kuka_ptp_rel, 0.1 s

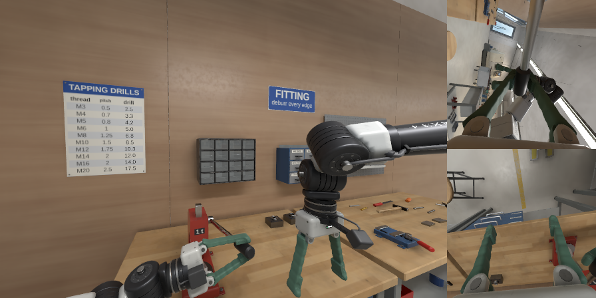R joints -2 138 50 117 -75 37 155, 481 -339 1148, 0 0 -100, 0 100 0, 124. L joints 117 16 -109 90 31 18 11, 571 -195 1196, -4 -98 21, 18 20 96, 20. Torso joints 412. Camera 218 -26 1471, 96 -29 -4, -29 -96 0

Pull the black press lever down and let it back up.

L: PTP_REL {A1 -1.06, A2 -0.59, A3 -1.41, A4 -1.24, A5 1.25, A6 1.22, A7 -4.18}
L: GRIP(0.0)
